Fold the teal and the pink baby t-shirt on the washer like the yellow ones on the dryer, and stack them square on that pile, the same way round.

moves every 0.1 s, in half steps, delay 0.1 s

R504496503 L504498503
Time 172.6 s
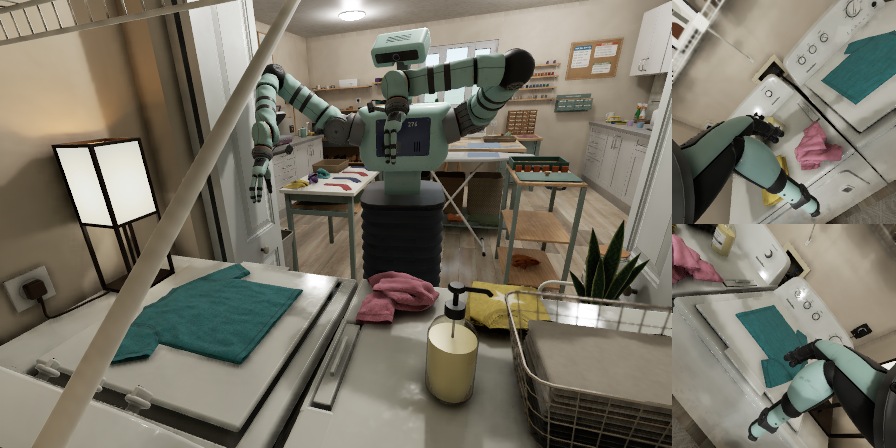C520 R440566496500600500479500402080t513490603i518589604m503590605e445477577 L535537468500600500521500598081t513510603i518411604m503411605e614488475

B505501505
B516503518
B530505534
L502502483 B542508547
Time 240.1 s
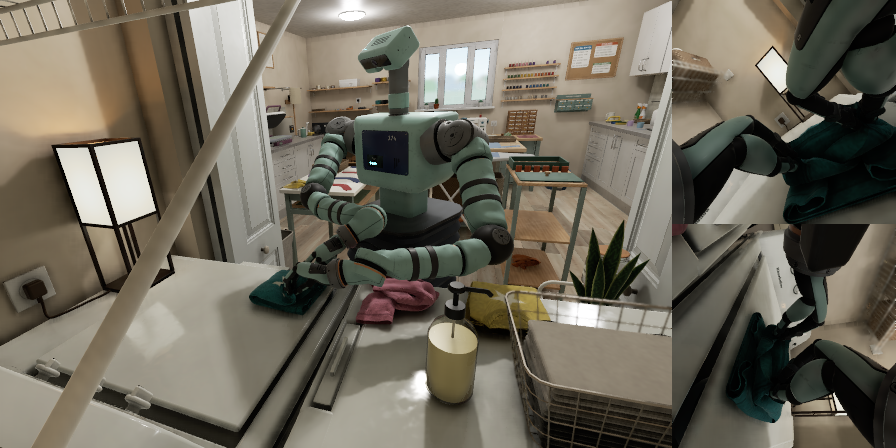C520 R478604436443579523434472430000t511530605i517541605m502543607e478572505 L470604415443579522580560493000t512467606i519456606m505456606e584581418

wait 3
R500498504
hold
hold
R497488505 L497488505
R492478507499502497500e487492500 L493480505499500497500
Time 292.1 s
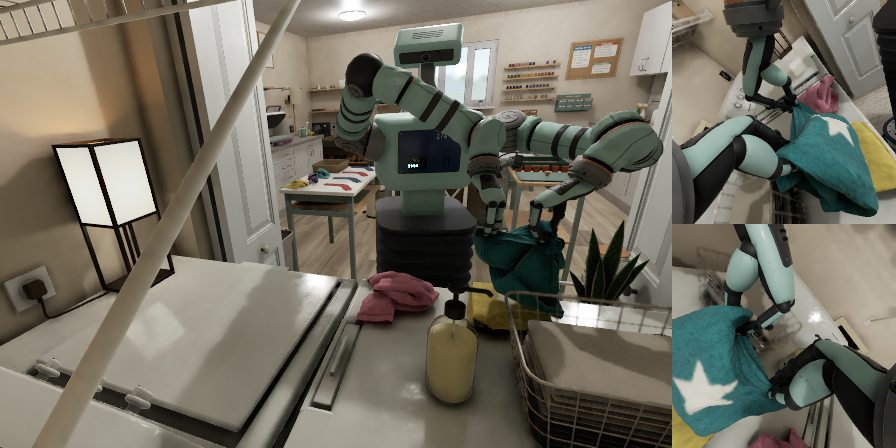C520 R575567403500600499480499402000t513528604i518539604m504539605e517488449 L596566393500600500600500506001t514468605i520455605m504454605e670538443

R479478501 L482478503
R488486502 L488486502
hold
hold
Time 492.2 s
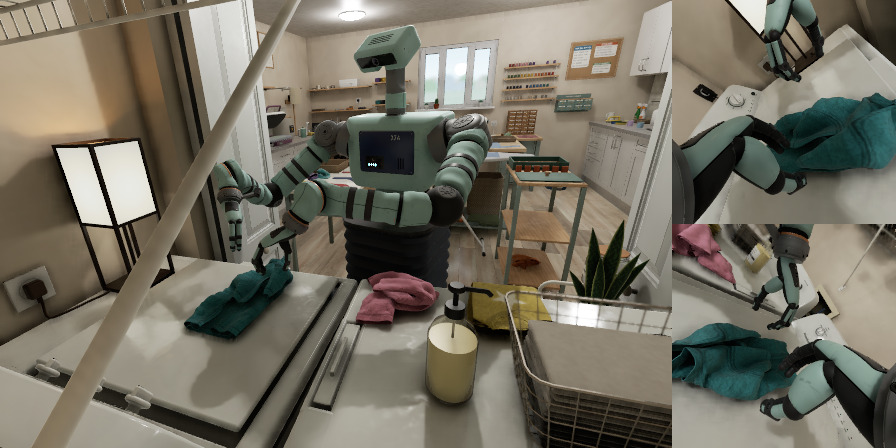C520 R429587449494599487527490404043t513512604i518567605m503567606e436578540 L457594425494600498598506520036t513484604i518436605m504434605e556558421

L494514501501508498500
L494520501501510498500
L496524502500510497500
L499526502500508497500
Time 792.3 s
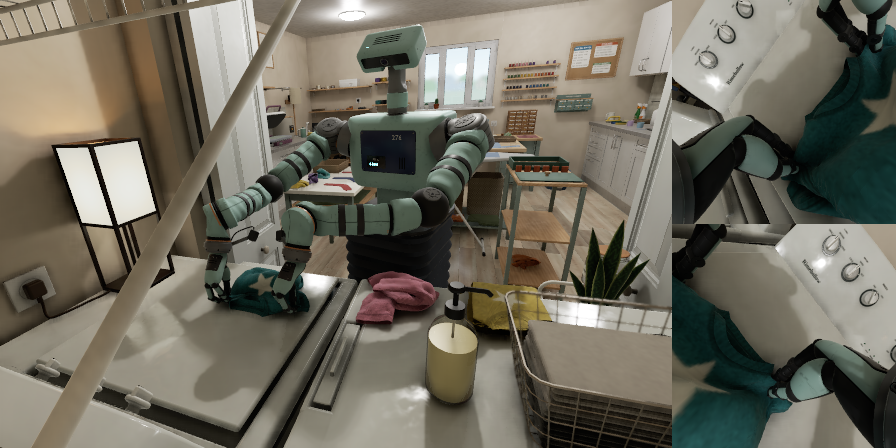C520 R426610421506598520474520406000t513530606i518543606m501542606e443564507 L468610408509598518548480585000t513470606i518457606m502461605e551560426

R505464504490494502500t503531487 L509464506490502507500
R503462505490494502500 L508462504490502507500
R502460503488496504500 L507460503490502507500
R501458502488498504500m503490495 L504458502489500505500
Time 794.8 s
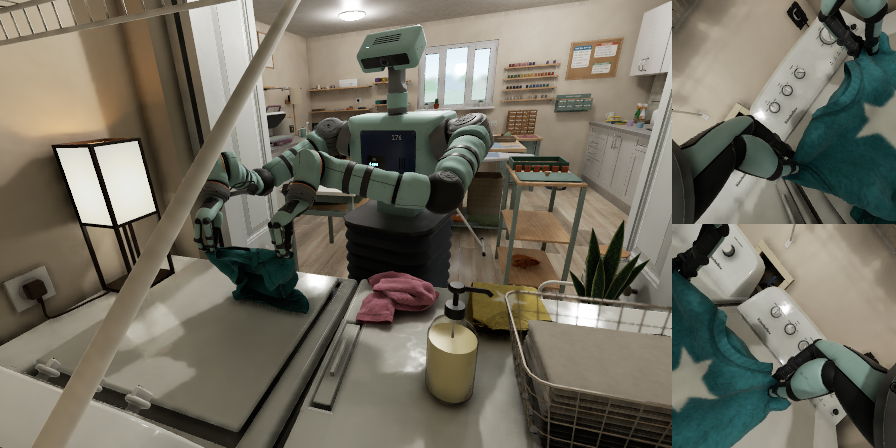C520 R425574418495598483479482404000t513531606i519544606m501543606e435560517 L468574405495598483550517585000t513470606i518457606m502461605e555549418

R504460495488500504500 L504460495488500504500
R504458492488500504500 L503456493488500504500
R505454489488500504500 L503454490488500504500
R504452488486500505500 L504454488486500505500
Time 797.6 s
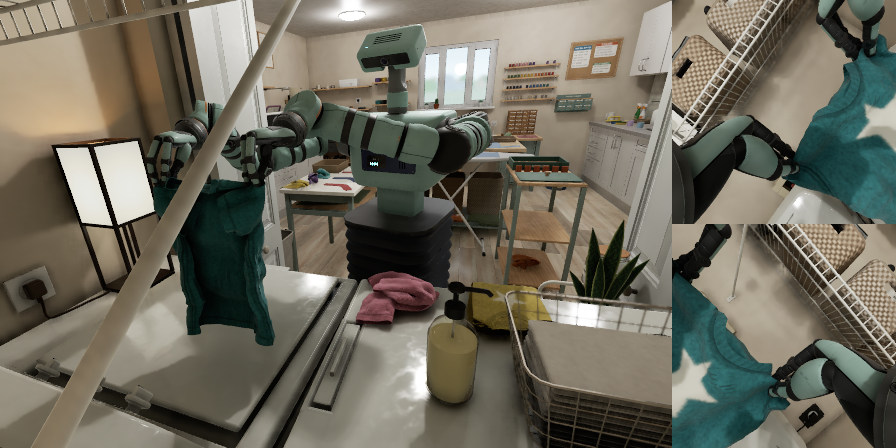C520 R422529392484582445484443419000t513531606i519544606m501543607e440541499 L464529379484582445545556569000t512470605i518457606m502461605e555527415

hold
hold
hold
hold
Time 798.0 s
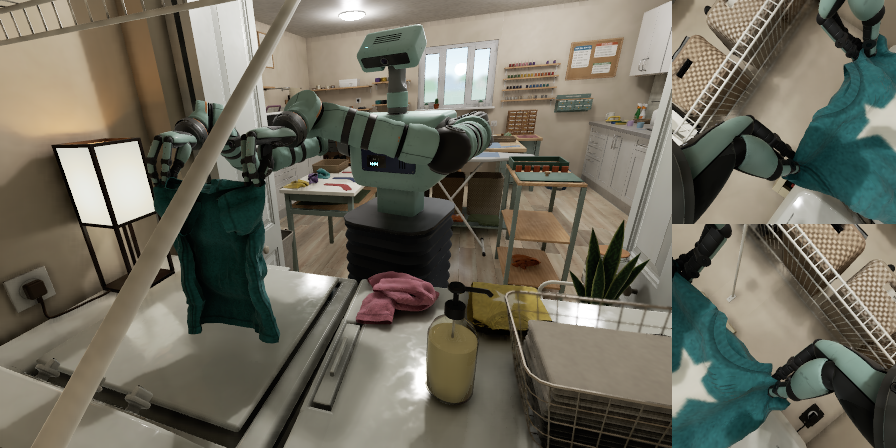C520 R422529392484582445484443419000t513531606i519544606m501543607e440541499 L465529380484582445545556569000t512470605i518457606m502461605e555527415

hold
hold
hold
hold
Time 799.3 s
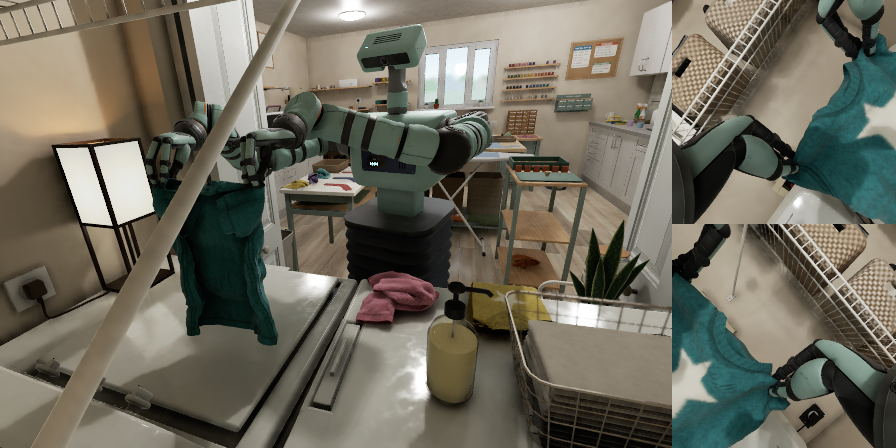C520 R421530391484582445484443419000t513531606i519544606m501543607e440541499 L464531379484582445545556569000t512470605i518457606m502461605e555527415

R495520486497500500500 L496522488
R496520491 L498522490497500500500
R497522495498500501500 L500524493
R501524502 L500528497
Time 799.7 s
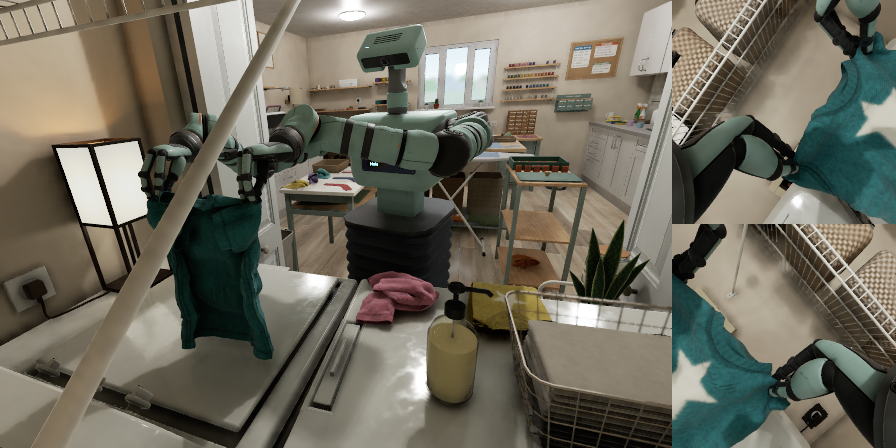C520 R420535388484581444484442420000t513531606i519544606m501543607e441542498 L463536376484581444546556569000t512470605i518457606m502461605e555528415

R505528507 L501530502
R506532513 L503532508
R508534519502500499500 L505534514
R507534524 L508534519503500500500
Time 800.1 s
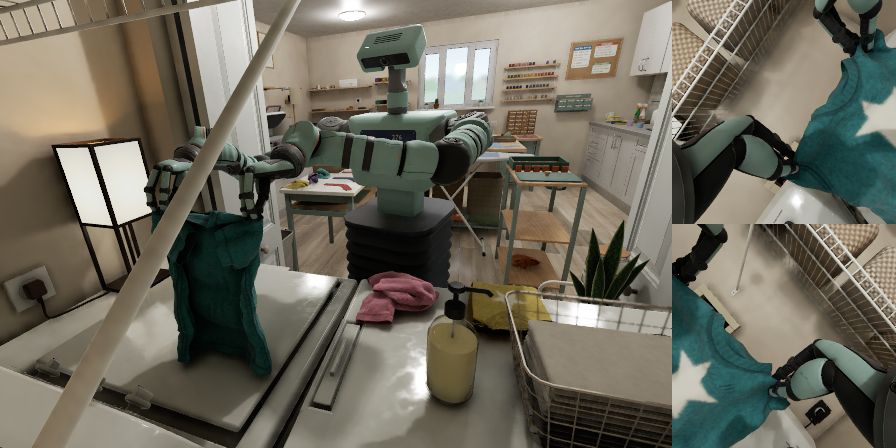C520 R420543389484581444484442420000t513531606i519544606m501543607e441547499 L463544376484581444546557569000t512470605i518457606m502461605e555532415

R508534526 L509534523
R510534528503500500500 L510534525502500499500e504518499
R510532528504500499500 L510534528502500499500
R511532529 L512534528504500499500
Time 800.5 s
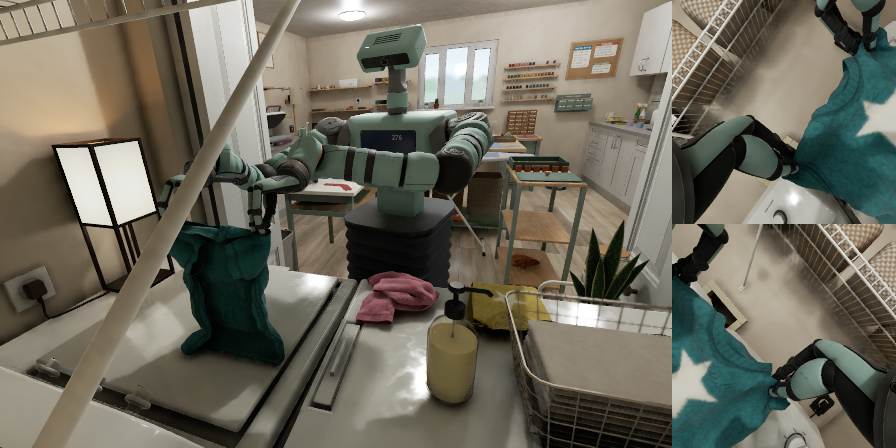C520 R422551395484582445484443419000t513531606i519544606m501543607e440554505 L464552381484582445546555569000t512470605i518457606m502461605e556537415

R513532532503500500500 L512532531504500499500
R513530535504500499500 L511530534504500499500
R514530537 L513530535
R515530538503500498500 L515532538503500498500
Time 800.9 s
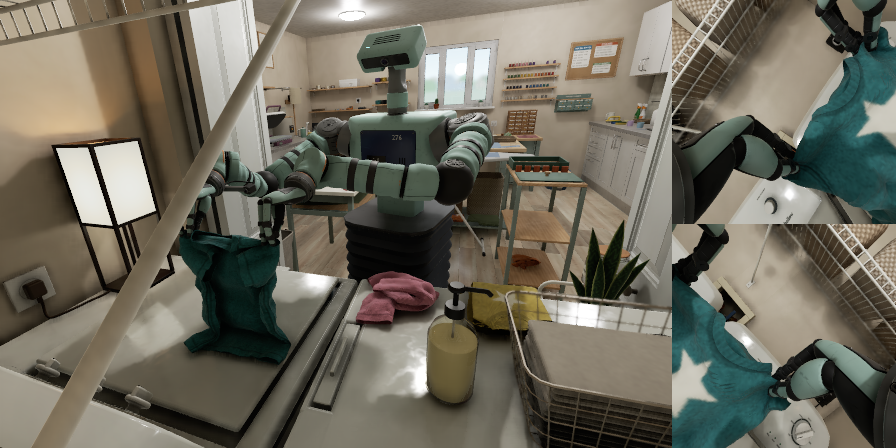C520 R424558401484584448483445418000t513531606i519544606m501543607e439561511 L466560387484584448546553571000t512470605i518457606m502461605e558543415

R514530541504500499500 L516530540504500499500e503522505
R514532541504500499500 L514530541504500499500
R516532543504500499500 L514530541
R516532543 L514530541504500499500
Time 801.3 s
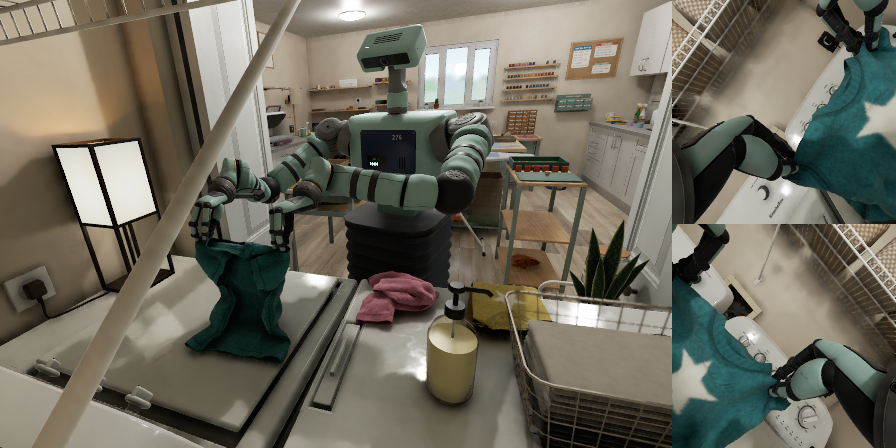C520 R427566410485585450482448417000t513531606i519544606m501543607e438568519 L469567396485585450547551572000t512470605i518457606m502461605e559549416

R514530541504498499500 L516532540504500499500
R515530538 L516532540504500499500
R515532538504500499500 L514530541504500499500e500526510
R515532538506500498500 L515530538503500498500e500524510
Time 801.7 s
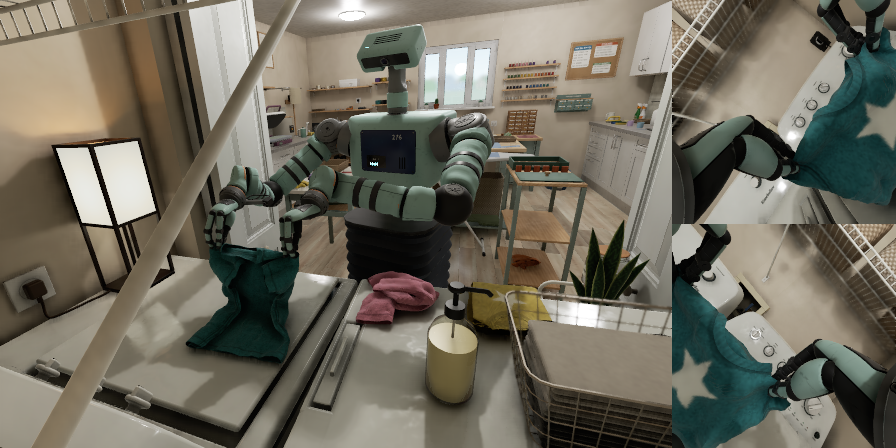C520 R430574419485586452483450415000t513531606i519544606m501543607e438574528 L472575405485587453547548574000t512470605i518457606m502461605e560557418

R515532538506500498500 L516532537503500498500e502526513
R515530538504500499500 L515530538506500498500
R515530538504500499500 L515530538506500498500
R515530536504500499500 L515530536504500499500
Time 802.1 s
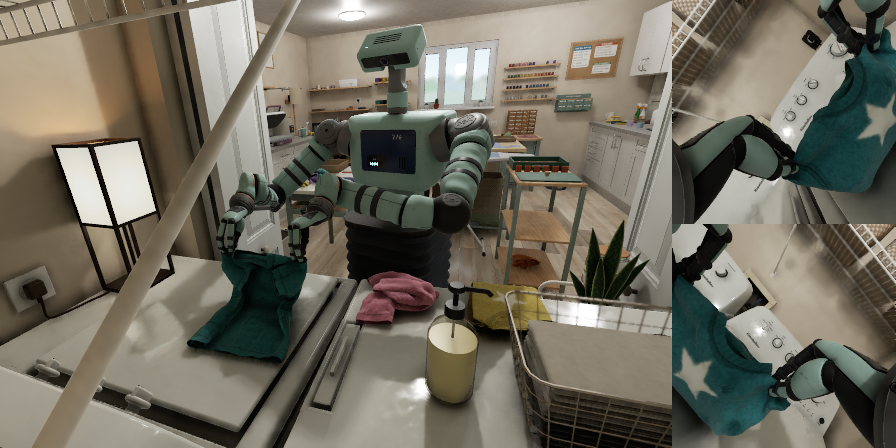C520 R432582428486588455482453413000t513531606i519544606m501543607e439578536 L474582414486589456548545576000t512470605i518457606m502461605e561563421

R515530536504500499500 L515528536504500499500
R515528536504500499500 L515528536
R514528534504500499500 L515526536504500499500e502522513
R514526534504500499500 L514524534504500499500
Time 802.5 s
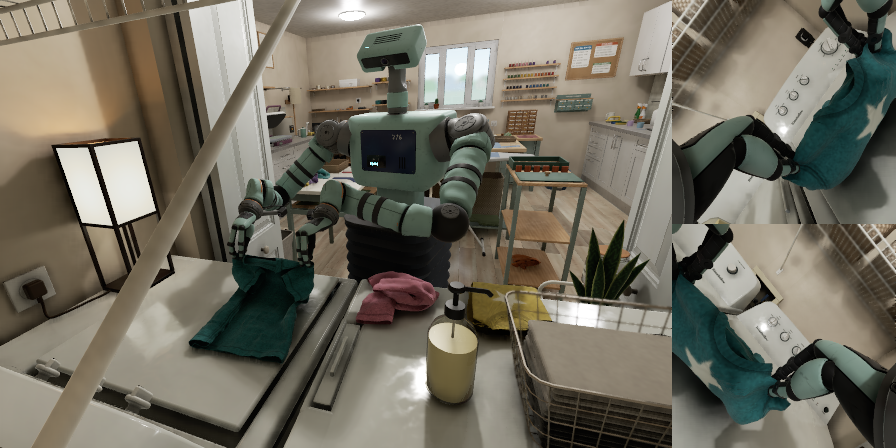C520 R435589436486590458482456412000t513531606i519544606m501543607e441582544 L477589421487590458548543577000t512470605i518457606m502461605e562570425

R513524532504500499500 L513524532503500498500
R512522531504500499500 L514522530504500499500
R514522530504500499500 L514522530504500499500
R514522530504500499500 L514520530504500499500
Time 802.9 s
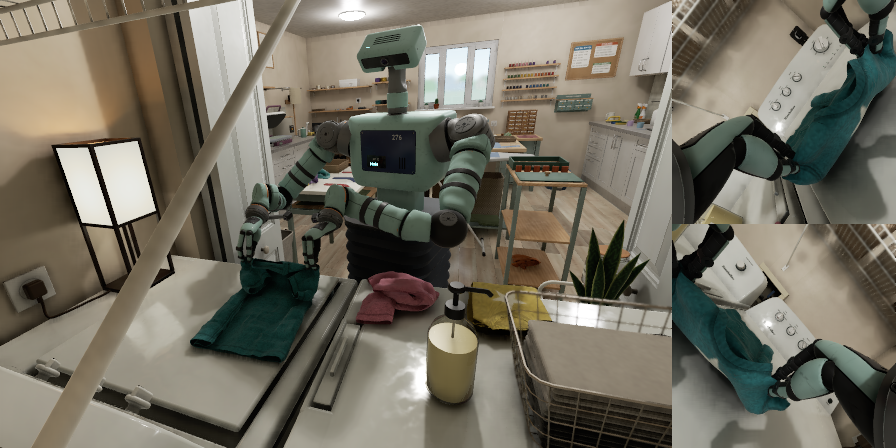C520 R437595443487591461481459411000t513531606i519544606m501543607e443585550 L480595428487591461548540578000t512470605i518457606m502461605e562575429

R512520528503500498500 L512520528504500499500
R513518525503500498500 L513518525503500498500e502512510
R512516524504500499500 L512516524503500498500
R511514522504500499500 L511514522504500499500
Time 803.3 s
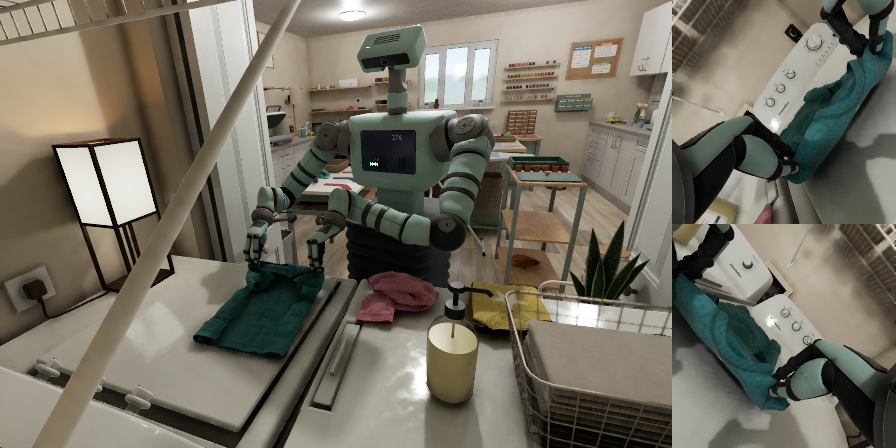C520 R440600449488592463481462410000t513531606i519544606m501543607e445586556 L482600434488592464549537579000t512470605i518457606m502461605e563579432

R511512522504500499500 L511514522504500499500
R509512520504500499500 L511512519
R510512518 L510510518503500500500
R510510518503500500500 L509510516504500499500
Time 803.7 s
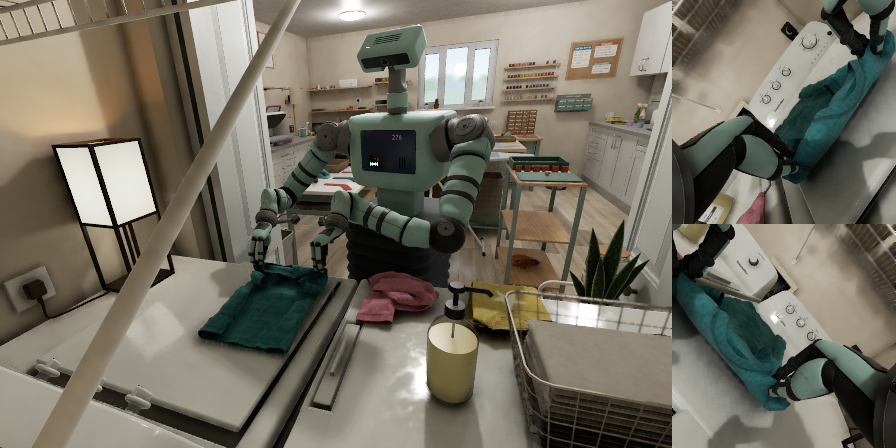C520 R441603453488593466480464409000t513531606i519544606m501543607e446587561 L484603439489593466549535580000t512470605i518457606m502461605e564582435

R508508514 L508508514
R506504508502500499500 L506502508
hold
hold
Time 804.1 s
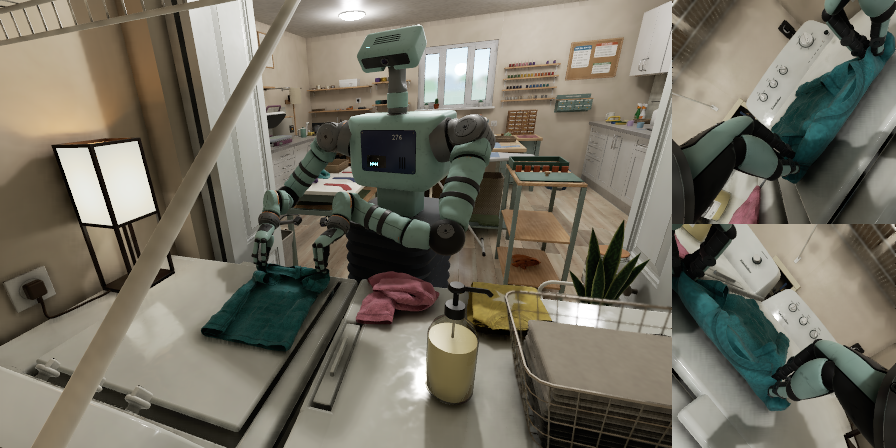C520 R443605456489594467480466408000t513531606i519544606m501543606e447587563 L485605441489594468549533581000t512470605i518457606m502461605e565584437

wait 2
R501494502497498502500 L504496502497500502500
R500492503491498504500 L504494502491500504500
R500492503486500505500 L504494502486500505500
R498492501483500504500 L504492502483500504500e497494495
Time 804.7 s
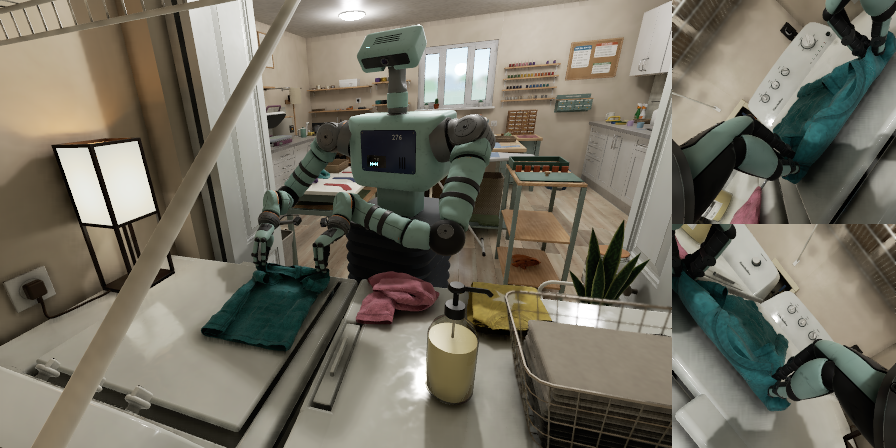C520 R442605456488593465481463409000t513531606i519544606m501543607e448587565 L485605441488593465548537580000t512470605i518457606m502461605e565584437

R498490501482500505500 L503490500482500505500
R497490502480500507500 L503492500480500507500
R497490502479500508500 L503492500479500508500
R498492501479500508500 L506490501480500507500
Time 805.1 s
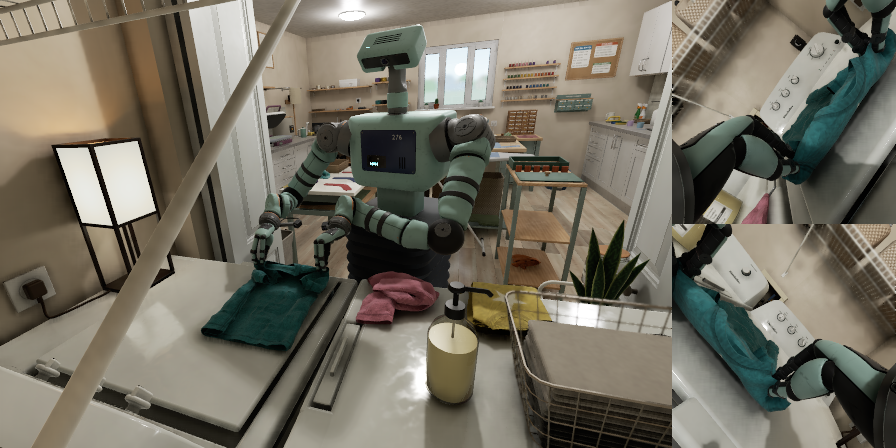C520 R441603456485587452483450415000t513531606i519544606m501543607e452590569 L485603441484587452546549574000t512470605i518457606m502461605e564584437

R498492501481500508500 L506490501482500505500
R497490502483500507500 L504492502483500507500
R500492503486500505500 L503494500485500506500
R501494502490500502500 L503496500488500504500
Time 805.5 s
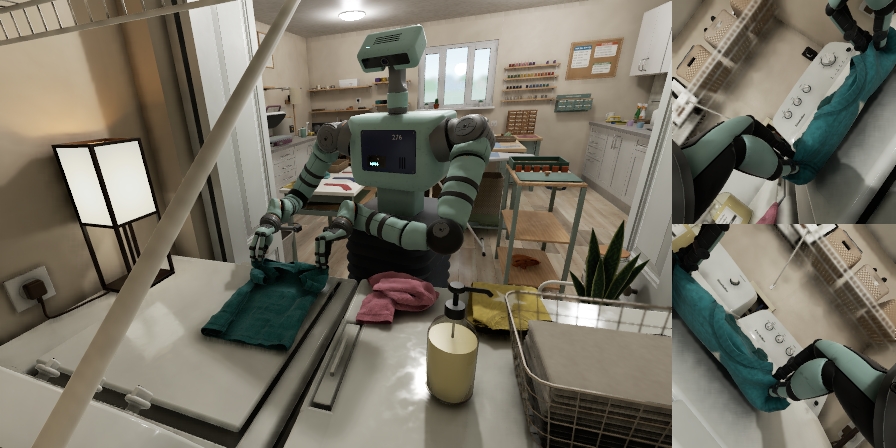C520 R440602456480578441486438423000t513531606i519544606m501543607e456592572 L485602441480578441544561566000t512470605i518457606m502461605e564584437

R501496502494500502500 L503496500
hold
hold
hold
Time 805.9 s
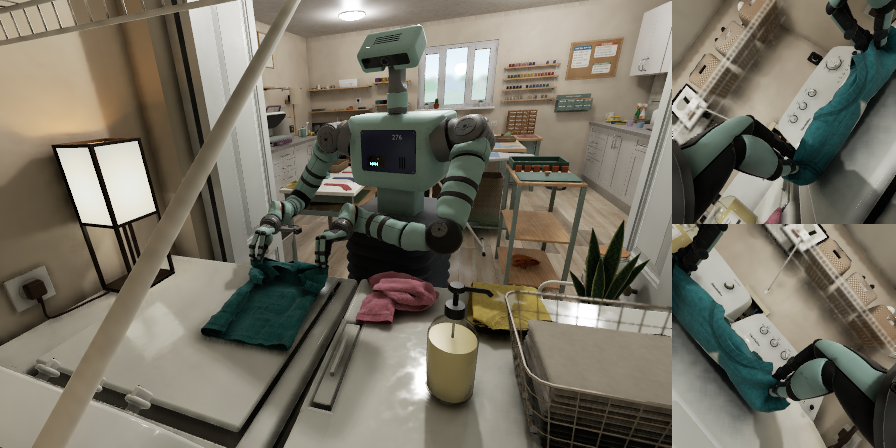C520 R440601456479575437487434426000t513531606i519544606m501543607e458593573 L485601441479574437543565562000t512470605i518457606m502461605e564584437

R503500505 L505502504
R504504509 L507506510
R506508515498500501500 L508508514
R508510519 L508510519e498508511
R508510519 L509512520e496508512
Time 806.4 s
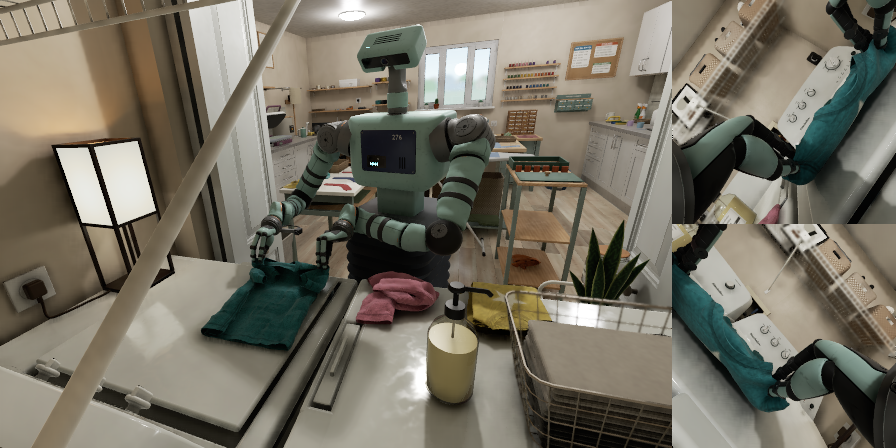C520 R440603457479574437487434426000t513531606i519544606m501543607e460593575 L485603442479574437543565562000t512470605i518457606m502461605e564585439

R508510519 L508512519500498500500e498510514
R506510515 L506510515e499508513
R506506513 L506506513e501506509
R503502508 L505502507e502504506
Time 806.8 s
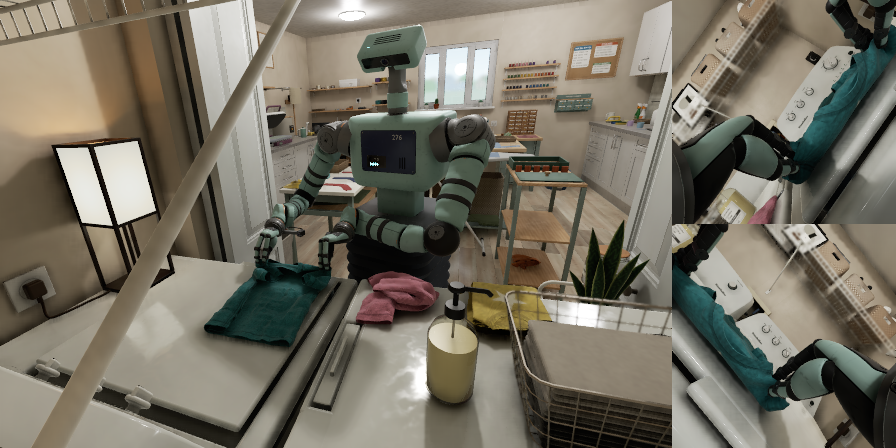C520 R441606461479574436487433427000t513531606i519544606m501543607e462593579 L486606446479574436542566563000t512470605i518457606m502461605e563587442

hold
hold
R503496500
R504496502i497481491 L504498502t503473488m502507496
R505498507500502500500t502520492i498488495m502496496 L506498505t502481492i499510495m501501498
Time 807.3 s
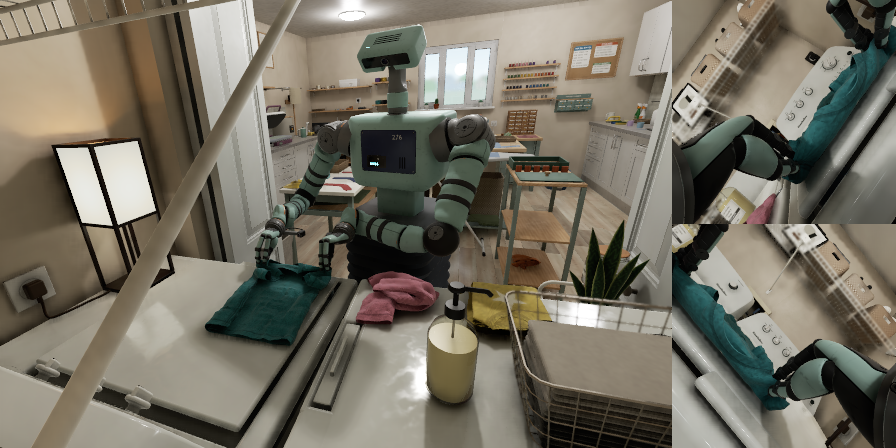C520 R441606462479574436487433427000t513531606i519544606m501543607e463593579 L486607447479574436542565563000t512470605i518457606m502461605e564588443

R505500511t500502497i499506500m502508499 L508500511t501498497i500492500m500489500
R509502516502500499500t500489498i499514499m502513499 L509502516502502499500t500510499i500485500m500483501
R511502519t500487499i499517499m502514499 L509502520t500513500i500485499m501486500
R511500522504500499500t499485499i499512498m501512499 L511500522504500499500t500513501i500488499m501487500
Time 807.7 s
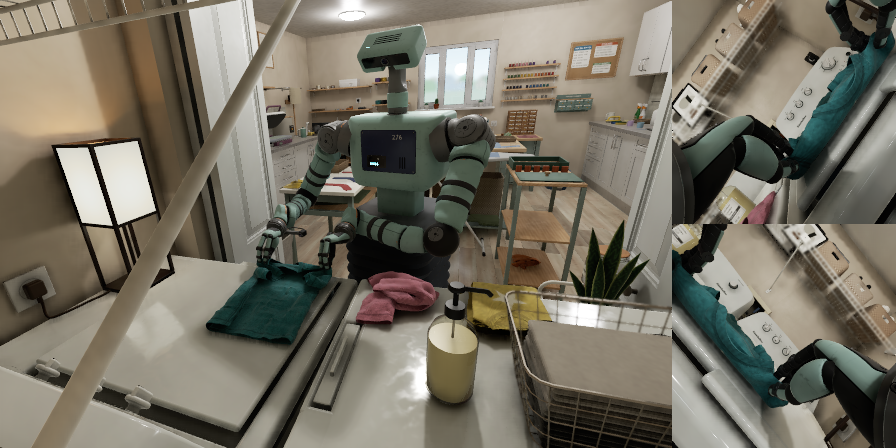C520 R442607464479575437486434426007t513530604i518550606m503550606e464593581 L487607449479575437543565563007t513470604i518450606m503452605e564589444

R511500522t500494500i500504500m500506500 L511500522504500499500t500506500i500496500m500493500
R511500522503500498500m500502500 L509498523504500499500m500497500
R512496524505500497500 L509496523504500499500i500501500
R511494522506500498500t500501500i500499500m500499500 L511494522506500498500
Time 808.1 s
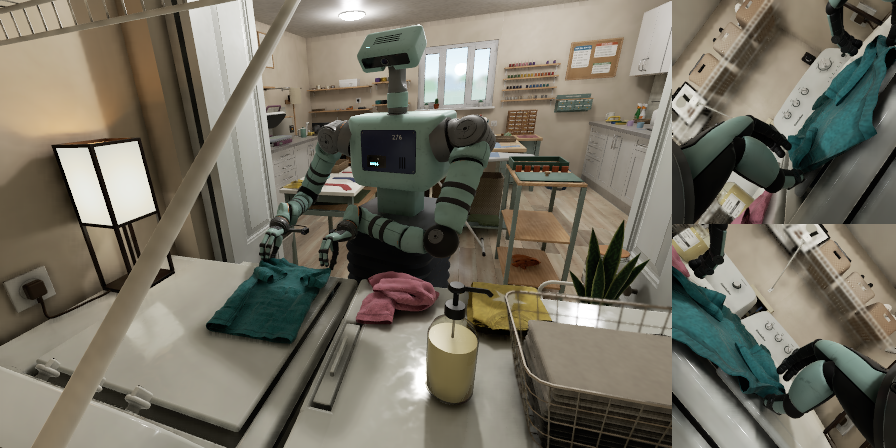C520 R444608469480577439485436425030t513518604i518561605m503561605e465592586 L489608454480577439543563565029t513481604i518439606m503440605e565591448

R511494519506500498500 L511494522506500498500
R510492518504500499500 L508494519504500499500
R507490517504500499500 L508492514503500498500
R505492514504500499500 L508492511503500498500
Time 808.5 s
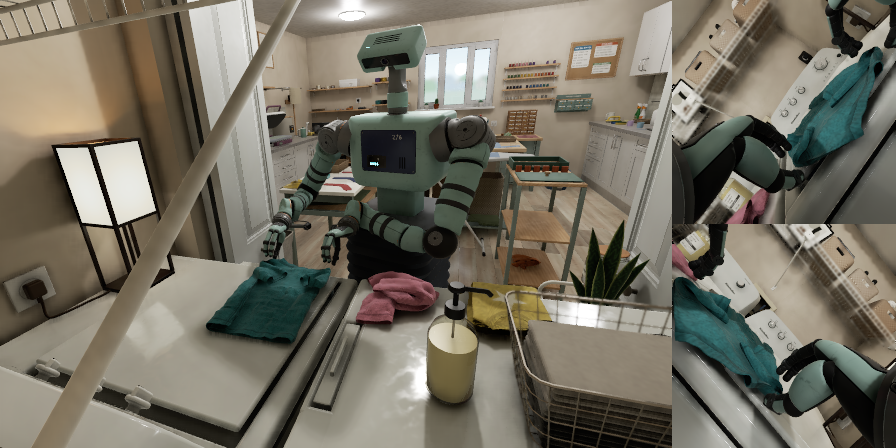C520 R446607474481579442485439422029t513519604i518560605m503560605e466589590 L490607459480579442544560567029t513482604i518440605m503440605e566594451

R506494508 L505494511e498500504
R505496504502500499500 L505496507503500500500
R504496502
L502496499500500500500
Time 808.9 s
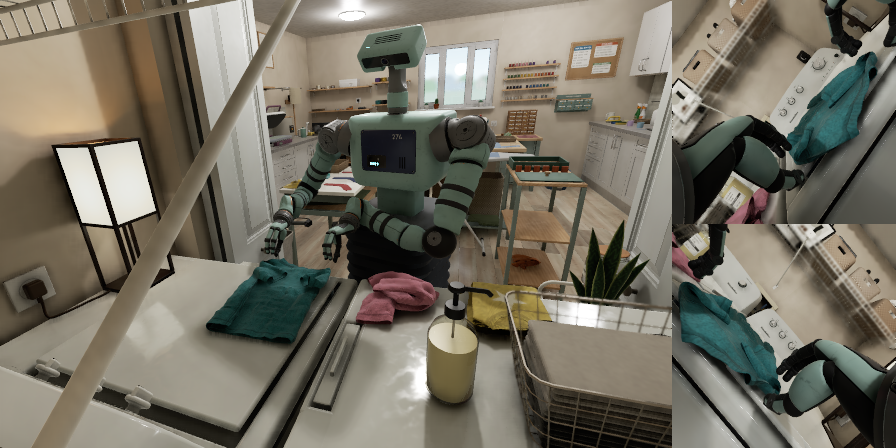C520 R446606476481581444484441421028t513519604i518560605m503560605e465588592 L491606461481581444545558568029t513482604i518440605m503440605e566594453

hold
Rt500497500i500503500m500504500 Lt500502500i500498500m500497500
R503490500498500501500t500491500i500509500m500509500 L503490500500502500500
R503484500t500488500i500511500m500512500 L504482499500504497500i500498500
R503482498497500502500 L506478498502504496500
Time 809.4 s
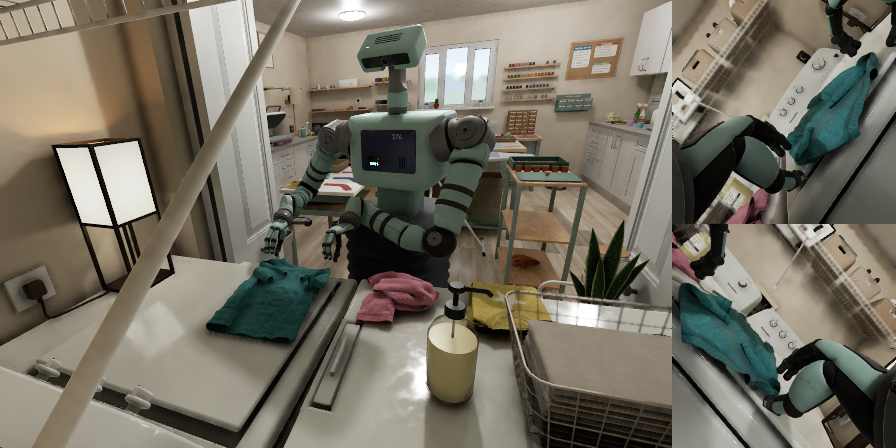C520 R447606476481581444484441421035t513516604i518563606m503564605e465588592 L491606461481581444545557568032t513483604i518439605m503438605e566594452

R504480495t500495500 L506476498502504496500
R504478495497500502500i500502500 L506476498501504494500
R504478495494500502500 L505474497501506494500
R504478492494498502500 L503472498502506496500
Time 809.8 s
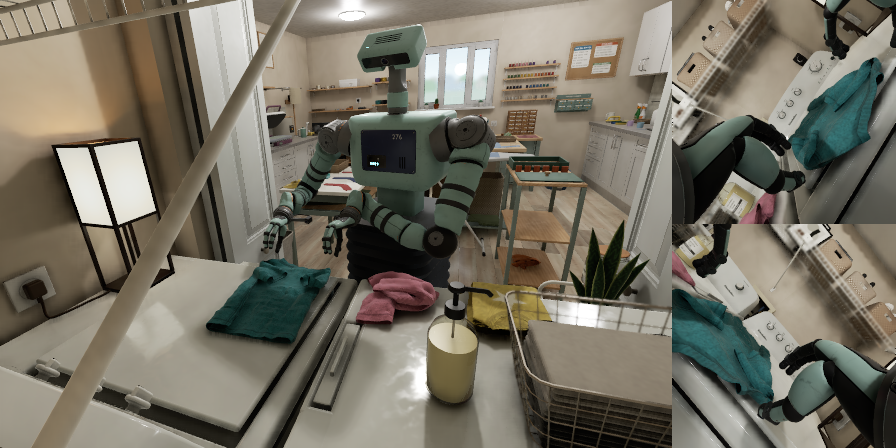C520 R447602475480579442485439422052t513507604i518571605m503572605e465588591 L492601461482582446550555567033t513483604i518438605m503437605e566594452

R505478489497498502500 L505474497502508496500
R503480483 L504474492505512494500
R504482478503498498500 L502474489509518491500e497478458
R501482467507498495500 L500474483511524492500
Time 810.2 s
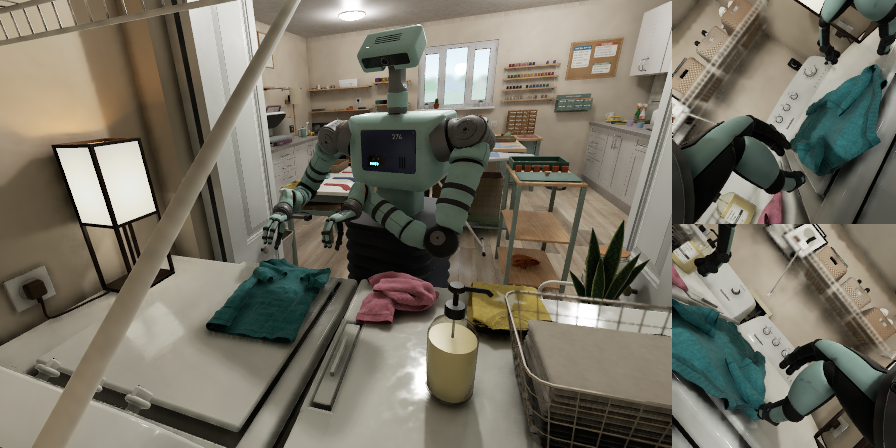C520 R447598473480577440486437424053t513506604i518572606m503572605e464588589 L492596460482585450557551565033t513483604i518438605m503437605e566592448

R499482457507498495500 L499474478513526494500
R500482448507498495500 L498474472514526492500
R499484442508496497500 L498476470513526491500
R498484438507496495500 L498478470513526491500
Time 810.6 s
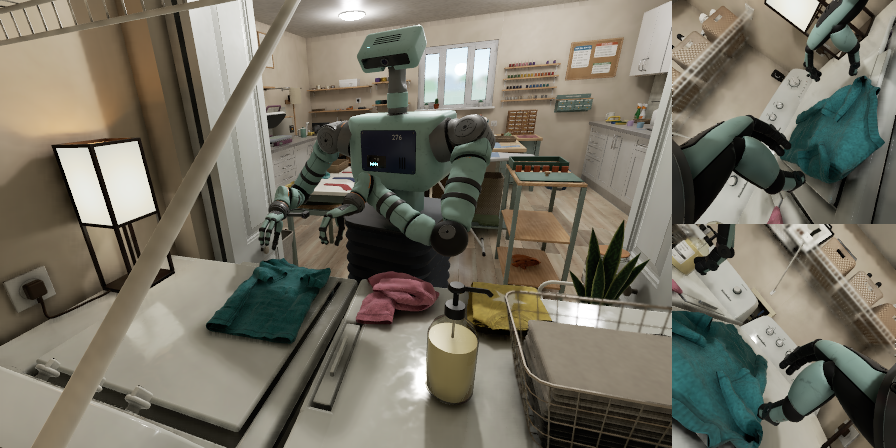C520 R447595464484581443485441420053t513506604i518572606m503572605e456590579 L491591456479590461571541557033t513483604i518438605m503437605e567583435

R497482436507498495500 L497480468514526492500e525426428
R495484437509496496500 L498482470514526492500
R495484440513496498500 L498486472511526492500
R496484442516494498500 L496488473510522490500
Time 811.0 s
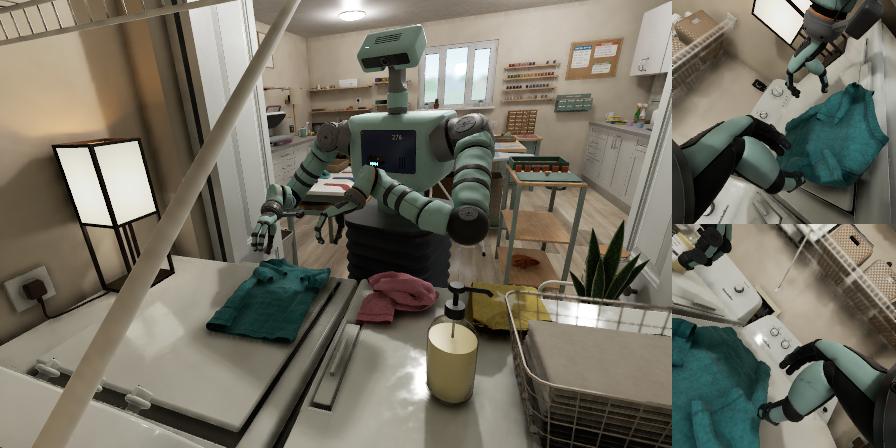C520 R445592450488585448486447417053t513506604i518572606m503572605e448588562 L490587449479594475584531545033t513483604i518438605m503437605e572569420

R495484440518492497500 L496488476508520490500
R493486441518492497500 L494490477509520491500
R494486443517494500500 L492492479509520491500
R494486443517494500500 L492492479506518491500
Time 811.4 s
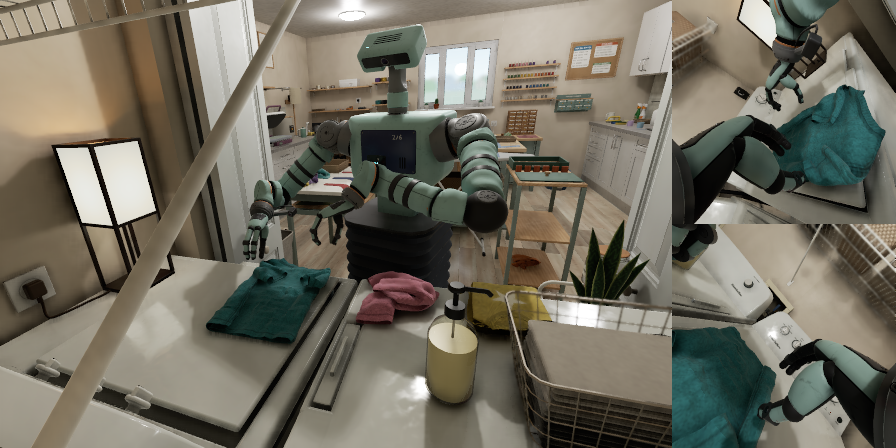C520 R444590437492591459489459410053t513506604i518572606m503572605e441581545 L489586444483597484592522532033t513483604i518438605m503437605e577559413

R494486443516492498500 L492492481507518493500
R494488446516494498500 L492492481507516493500
R493490449514494500500 L491494484507516493500
R494490453514494500500 L492496486505516494500
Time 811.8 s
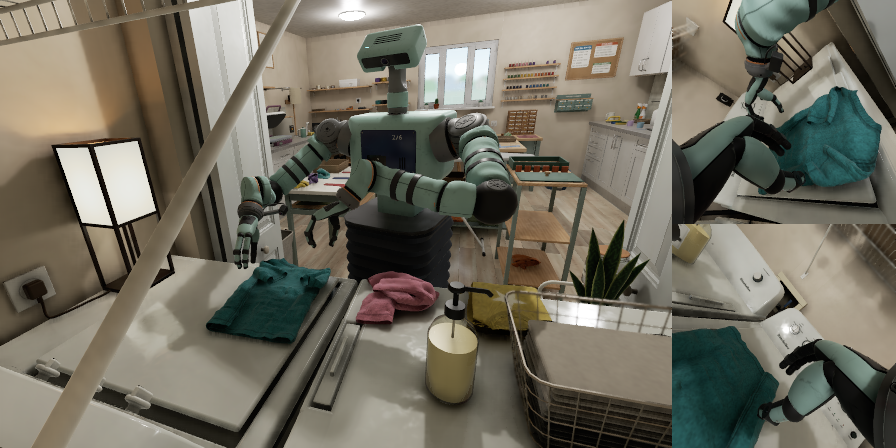C520 R442589424495596471494471405053t513506604i518572606m503572605e437573529 L487585439488599491597514521033t513483604i518438605m503437605e579553411

R495490455513496501500 L492496486505514494500
R496490459510496500500 L494494487505512494500
R496492463509496499500 L492494489504510495500
R494492467509496499500 L493496490502510496500
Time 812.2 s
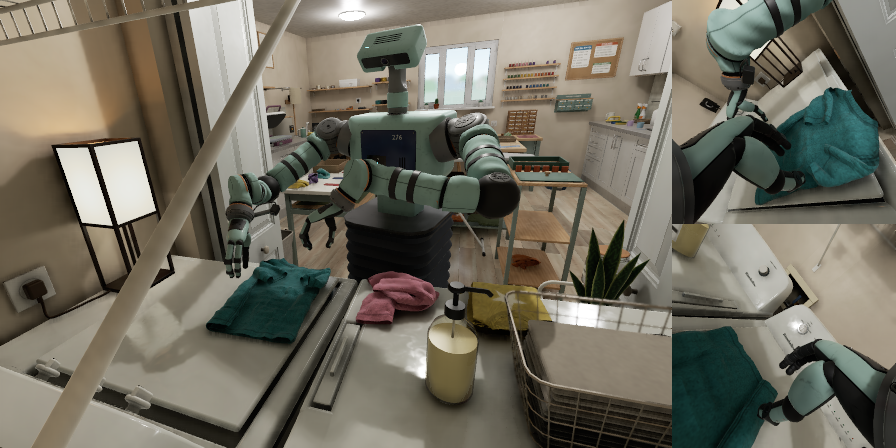C520 R440587414496598481498481402053t513506604i518572606m503572605e438566516 L485584436492600497599508510033t513483604i518438605m503437605e579550409

R496494473507496500500 L495496493503508498500
R500494486 L499496498502504499500
R502494496501500502500
hold
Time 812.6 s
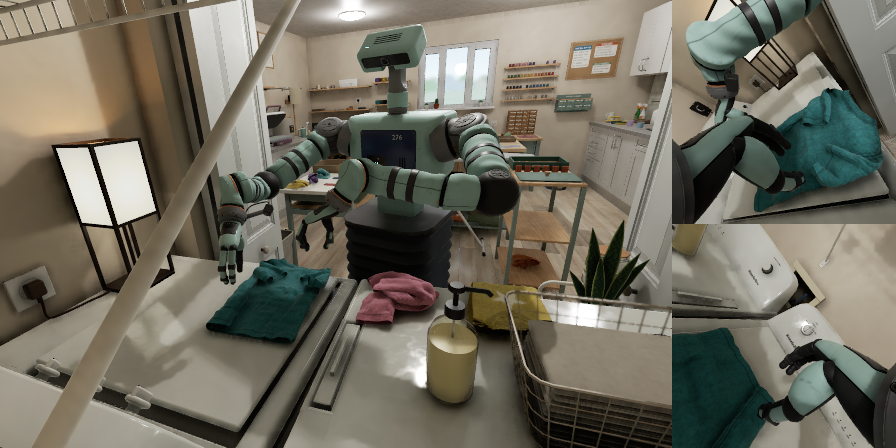C520 R439587408497599486500486401053t513506604i518572606m503572605e440561509 L483584434494600499600506505033t513483604i518438605m503437605e578548409

L501498502
hold
L501498502
R500498503
L500500503
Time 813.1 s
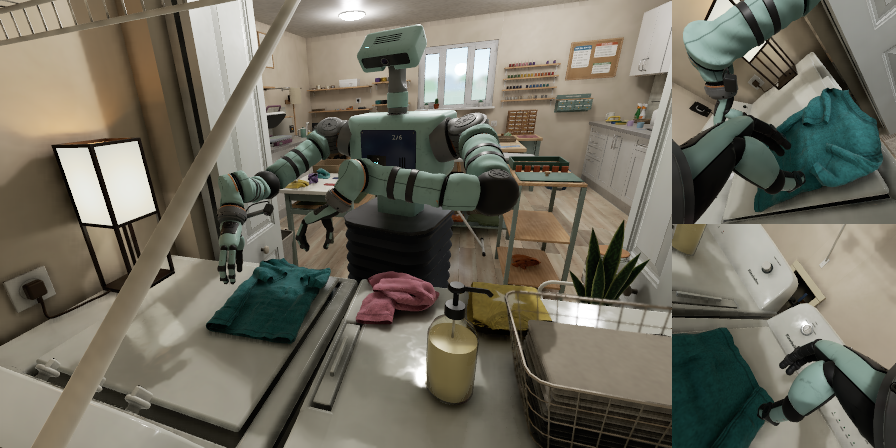C520 R439587408497599486500486401053t513506604i518572606m503572605e440561509 L483584434494600499600506505033t513483604i518438605m503437605e578549409

hold
hold
hold
L500498510500496500500t500498500i500501500m500501500
